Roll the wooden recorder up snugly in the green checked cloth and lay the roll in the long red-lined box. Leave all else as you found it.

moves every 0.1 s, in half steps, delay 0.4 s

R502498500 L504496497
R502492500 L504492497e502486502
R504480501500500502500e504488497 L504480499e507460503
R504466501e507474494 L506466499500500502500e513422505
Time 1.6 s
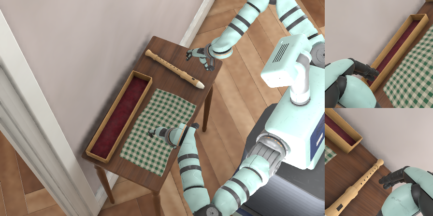C562 R527915521500600500417500556081t513490603i518589604m503590605e599838550 L490898423500600500583500444081t513510603i518411604m503410605e526854337

R506454499e508464490 L507454496e528370515
R506446499e508458488 L507444493e540336526
R504446499e507458486 L507442493e541350532
R502454502e505460487 L503450495e531386530
R500464502e506466489 L502462498e518414527
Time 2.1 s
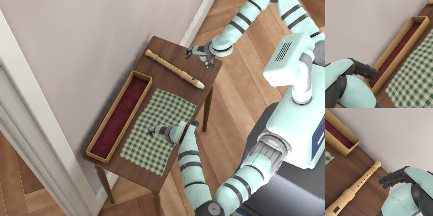C562 R526910521499600500417499556081t513490603i518589604m503590605e600834549 L490893424500600500583501444081t513510603i518411604m503410605e528847337

R500462500e506466489 L500462500e513422526
R502460500e506466489 L502460500e511428524
R504460499e506466489 L504458499e511432522
R504458501e506464489 L506456499e511434522
R504462501e504466489 L504458499e509436523
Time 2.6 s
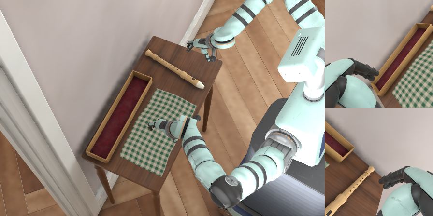C562 R527898521500600500417500556081t513490603i518589604m503590605e603822546 L491881423499600500583501444081t513510603i518411604m503410605e537812344

R502458500e504464489 L502458500e509436523
R502460500e504464489 L502458500e509438523
R502460502e504464489 L502458500e507442523
R502458502e504462489 L502458500e506444521
R502458500e502462489 L502458502e506446521
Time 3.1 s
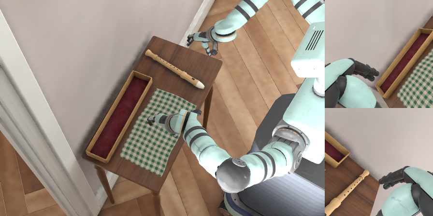C562 R527886521500600500417500556081t513490603i518589604m503590605e605812543 L491870423500600500583500444081t513510603i518411604m503410605e540794349

R502462500e502466489 L502460502e504448522
R502470502e500470490 L502468500e501450524
R500480502500500500500e498478492 L502478500e499460523
L502490502e497482517
L502498502500500500500
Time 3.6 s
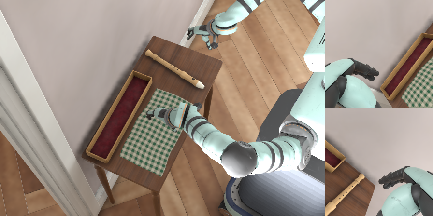C562 R527875521500600500417500556081t513490603i518589604m503590605e607801540 L490859423500600500583500444081t513510603i518411604m503410605e542778355

hold
L502494500
R504494499
hold
R507500494494502499500
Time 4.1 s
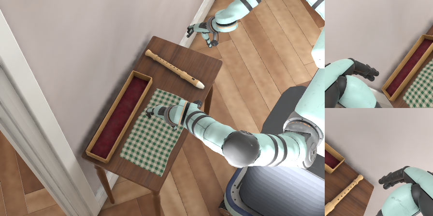C562 R527873521500600500417500556081t513490603i518589604m503590605e606796538 L490856423500600500583500444081t513510603i518411604m503410605e543770359

R511510485484508499500
R519524474467516499500e506518511
R526534460451524498500e512528518
R533536444434534495500e520542527
R539532431419544492500e529552533
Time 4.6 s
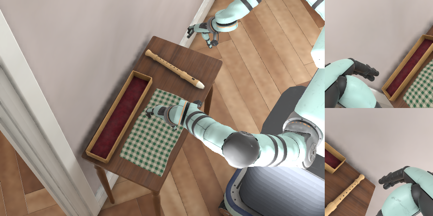C562 R527873520500600497418502557081t513490603i518589604m503590605e607796539 L490856423500600500583500444081t513510603i518411604m503410605e543770358

R540524425406556489500e536564536
R538510427395568485500e546572537
R532492438385580479500e559574537
R524474458377592470500e566576533
R518464486372600461500e580578531
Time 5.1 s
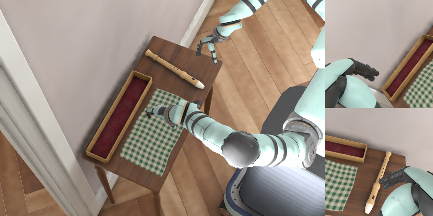C562 R535883503495581442440544567081t513490603i518589604m503590605e611805545 L490856423500600500583500444081t513510603i518411604m503410605e543770358

R514464520366604456500e589578525
R515470554365608450500
R522488585364610442500
R536508605363610440500
R552530614368608441500
